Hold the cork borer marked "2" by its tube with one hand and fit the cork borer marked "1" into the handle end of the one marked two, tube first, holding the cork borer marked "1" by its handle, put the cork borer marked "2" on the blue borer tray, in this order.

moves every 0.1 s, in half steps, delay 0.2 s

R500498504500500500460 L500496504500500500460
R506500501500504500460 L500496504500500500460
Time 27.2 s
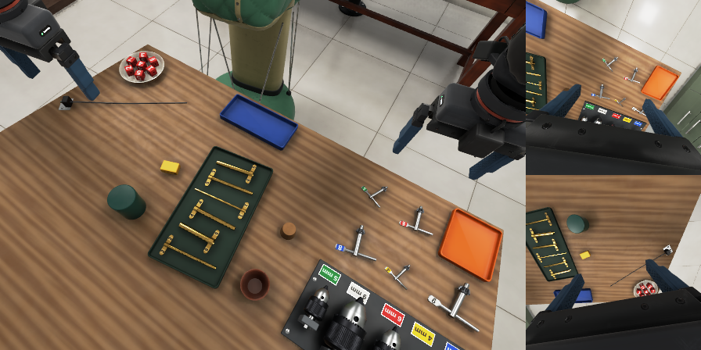C563 R420592336500600500407500537110e333556427 L572597305500600500593500463110e653566400

R517506494500510500460 L500496502500500500460
R536516484500524500471 L498496502500500500460
R557528474500538500500 L498496502500500500460
R581538463500550500500e568504437 L500496502500500500460
R600546455498562500500
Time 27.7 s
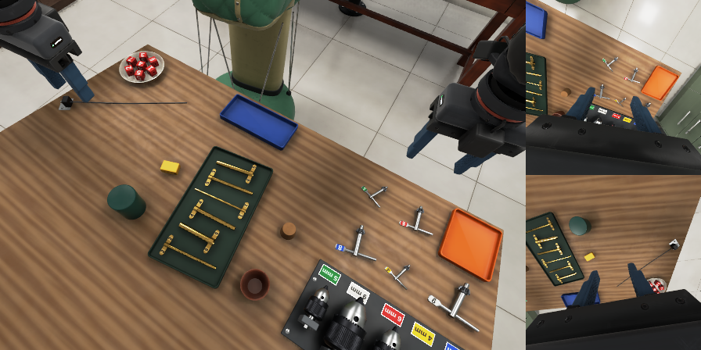C563 R425594334500600500412500548051e336556424 L572597305500600500593500463054e653566400

R608548452498568500500 L500496504
R606550452498568500500
R606550452498568500500e603514429
R608550452498568500500e609516432
R610548450498568500500e612520436 L498496504
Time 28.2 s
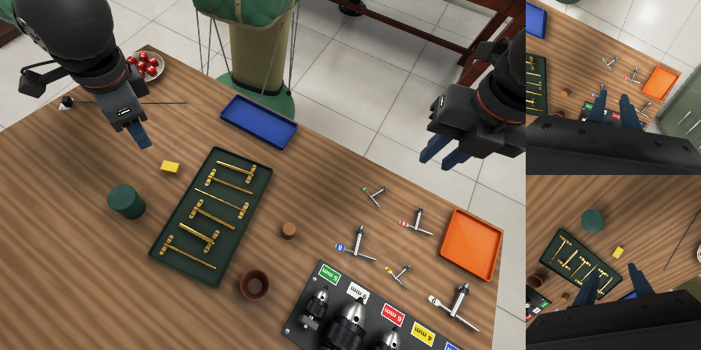C563 R451608321500600501452499588051e355557408 L572597305500600500593500463024e652566400

R608550450498570500500e618530437
R608552450498570500500e621532444
R604554454498566500500e623532450
R593556458498558498500
R570560468498546500500
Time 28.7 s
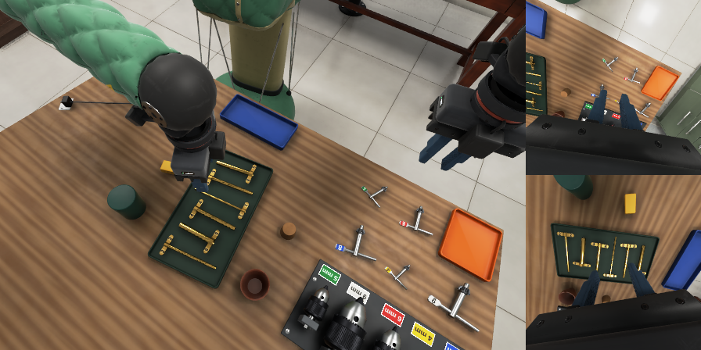C563 R480622308499600501513499599051e382561393 L572597305500600500593500463024e652566400

R545564479498530500500
R523560489496516500500
R506548497e525534489
R502528502498502498500
R500510502
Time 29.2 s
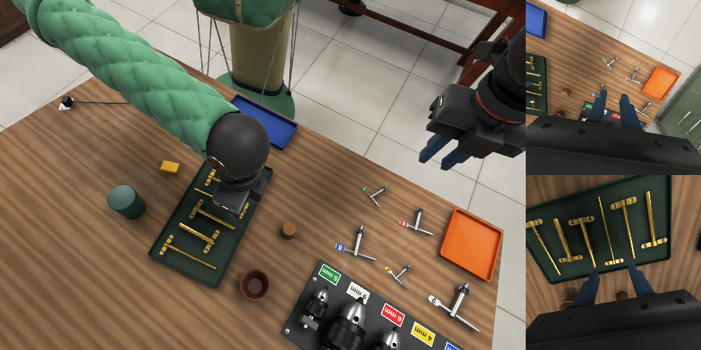C563 R494638301499600500542500591051e400570387 L572597305500600500593500463024e652566400

R500506502
hold
hold
hold
hold
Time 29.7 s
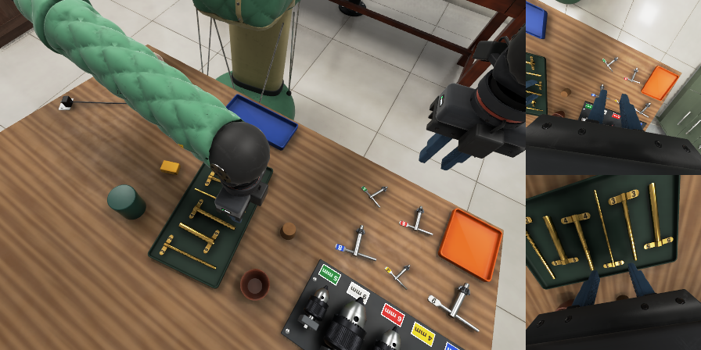C563 R495642301500600500542500591051e400572386 L572597305500600500593500463024e652566400

hold
R498496504 L498494504
R495494506 L497492506
L497492506
hold
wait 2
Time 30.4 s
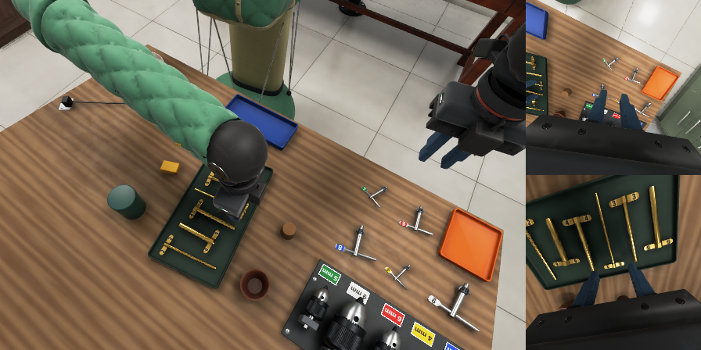C563 R494641301500600500542500591051e400571387 L572596305500600500593500463024e652566400

R500502504
R500508504
R500518504
R500526502
R500526502
R500522502
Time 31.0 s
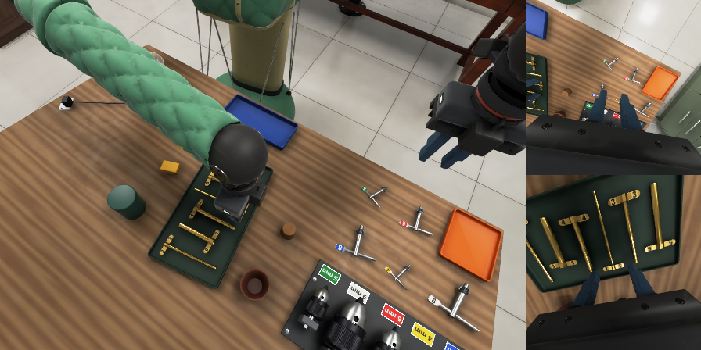C563 R494644302500600500542500591051e400573386 L572596305500600500593500463024e652566400

R500514504
R500508504
hold
hold
hold
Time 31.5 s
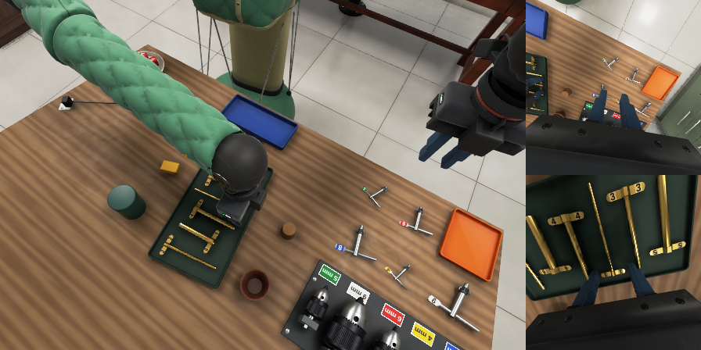C563 R494650302500600500542500591051e400576386 L572596305500600500593500463024e652566400

hold
hold
R500498502
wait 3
R500496502500500500460
R500496502500500500460
R500496504500500500460
R498496504500500500460
R498496502500500500490
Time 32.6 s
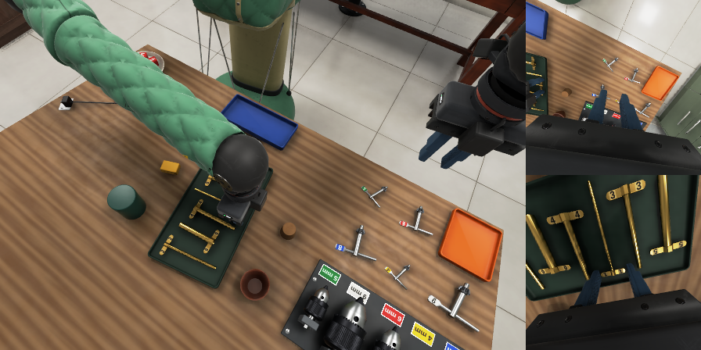C563 R495650302500600500542500591041e400577386 L572596305500600500593500463024e652566400

R498496502500500500490
R500492504500500500490
R500486504
R500474504e516494498 L492498501498504500500
R497462506500496500500e514484500 L482502498498508500500
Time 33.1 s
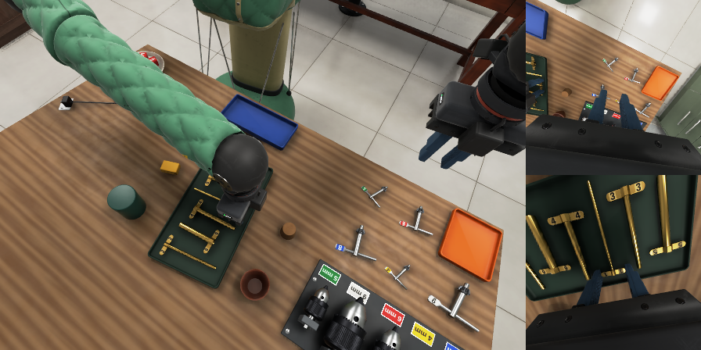C563 R494649302500600500542500591041e400577386 L572596305500600500593500463024e652566400

R494450515500486500500e506480501 L461508491500518500500
R489444529500472500500e489482505 L436516482500530500500
R485446545500458500500 L409524471500544500500
R481454556500444500500 L391532465500552500500
R478462568500434500500 L382536462500558500500e416448422
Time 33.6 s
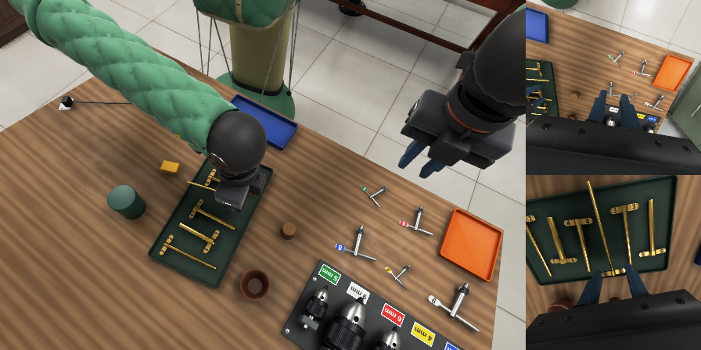C563 R493639306500600500529500596041e397570387 L562600302500600500585500448024e648562395

R476472572500430500500 L379538464500558500500
R477478576502428500500 L379536464498558500500
R477484576502428500500e456506515 L380536462498558502500e401480420
R477488576502428500500e458506515 L382536460500558502500e394484421
R477488576502428498500e456508517 L380536462500560502500e390492423
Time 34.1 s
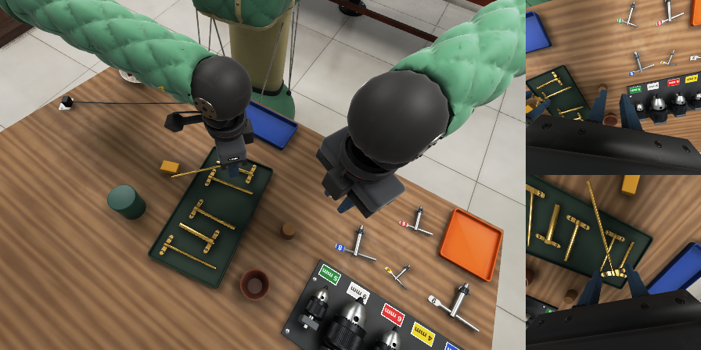C563 R487631323500600500469500595041e383566392 L531610291501600500548500412024e629550377

R477490578502428498500 L379536464498560502500e390502427
R475490576502428500500 L380534462498558502500e385508430
R475490578502428500500 L382536462498558500500
R477488576502430500500 L384538462498556500500
R477488576500428500500 L395544468500550502500e390532445
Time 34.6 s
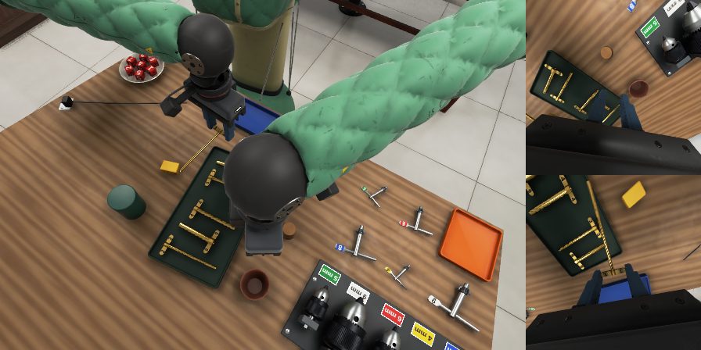C563 R481629342501600500417500556041e369566398 L500620280500600500497500400024e602547359

R475490578500426500500 L414552474500542502500e405536455
R475490578502428500500 L446556482498528500500e429538466
R477488578502428502500 L469560490498516500500e453542474
R477488576502428502500 L486546496498506502500e472534483
R477490576502430500500 L498530502498502502500
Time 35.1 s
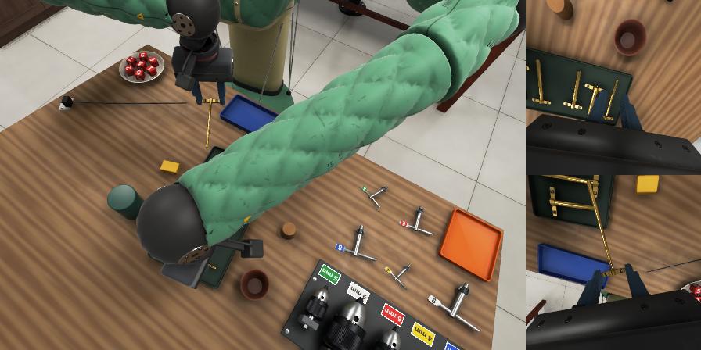C563 R474627362500600501400500494041e357568404 L479634273501600501461501408024e580553348

R475490574502428500500 L500514502
R476492570502428500500e467514520 L500506504
R479494556502434500500e474510517 L498500502500500500500
R485496545500440500500
R493498527500456500500
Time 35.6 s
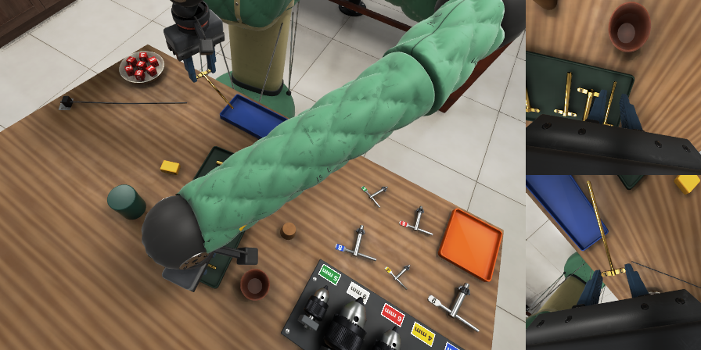C563 R468625380499600501424500435041e348569410 L478641273500600500459500409024e578557346

R496498514500470500500
R500498504500484500500
hold
L500496504
hold
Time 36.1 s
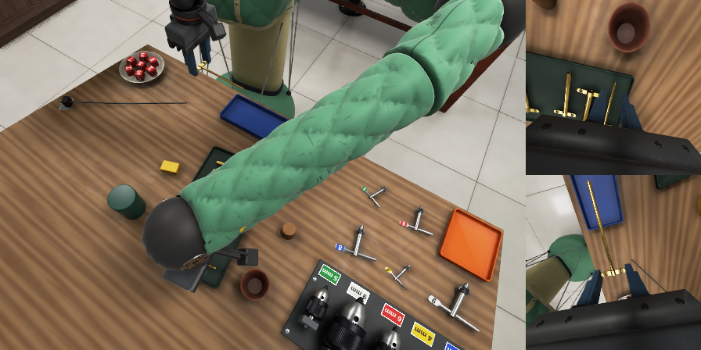C563 R467625384499600501448500415041e346570412 L478641272500600500459500409024e578557346

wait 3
L500496502
hold
hold
L500502502
L500510502
L500520502
L500526502
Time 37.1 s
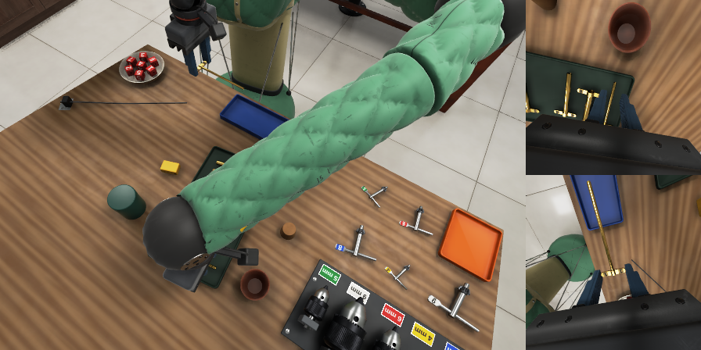C563 R467625384499600501447500415041e346570412 L478641272500600500459500409024e578557346

L500528502
L500524502
L500514502
L500506504
L500500504e481504494
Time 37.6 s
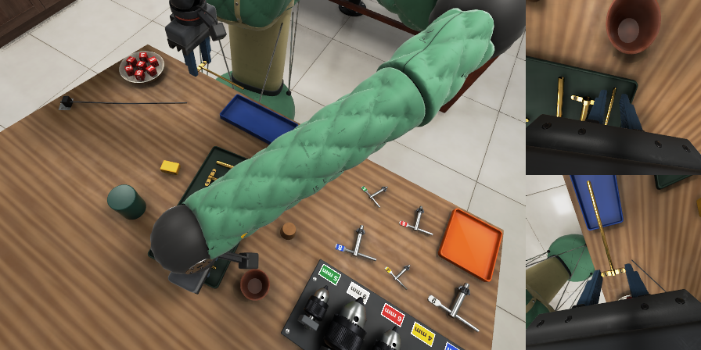C563 R467625384499600501447500415041e346570412 L478648272500600500459500409024e578561345

Le481504494
hold
L500498502
L500498502500498500476
hold
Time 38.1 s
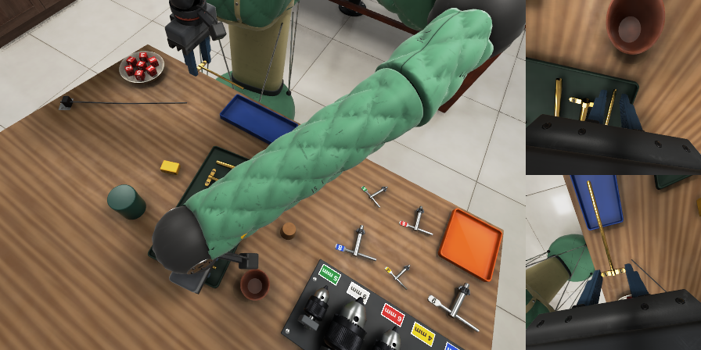C563 R467625384499600501447500415041e346570412 L478650272500600500459500409024e577560345

hold
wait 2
L500492502
L500482504
L501466506
L504452515502502498500
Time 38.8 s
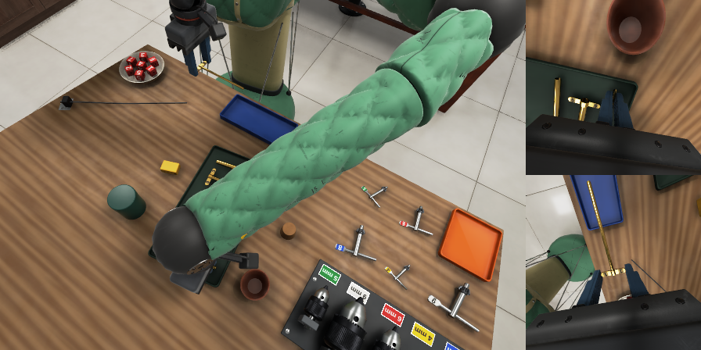C563 R467625384499600501447500415041e346570412 L478649272500600500460500408005e577560345

L514448534506502497500
L526452555511502495500e519484510
L541464577515504494500e533486514
L553474597519506492500e544492517
L558488609521506490500e548504518
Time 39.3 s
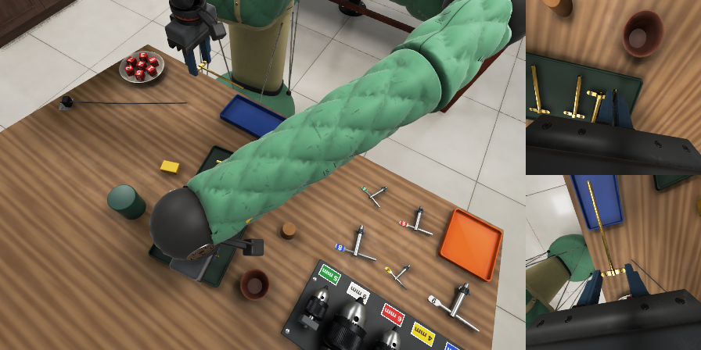C563 R467625384499600501447500415041e346570412 L481640279502600504459504409005e582556348

L563496616523506491500e552508520
L565500616523506489500e550510520
L565502616523506489500e552510522
R498498504 L565504618523506489500e550512522
L565502616521506488500e550514524
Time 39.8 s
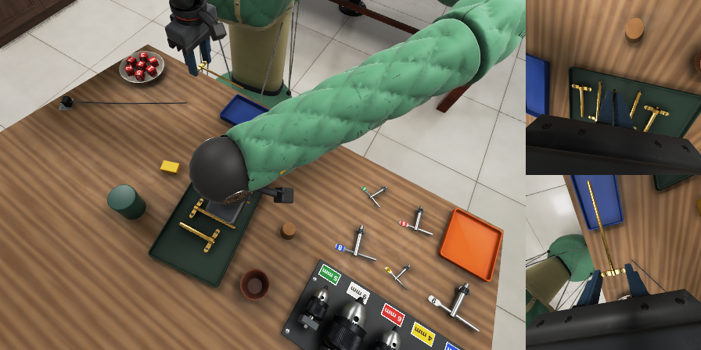C563 R467625384499600501447500415041e345571412 L496637306510597521455523414005e599554355

L565502616521506488500e548516524
L565502614523506489500e544518523
L556506607521506488500e536518518
R500498502 L543512596519506488500e523518511
L526516573515504490500e508514501
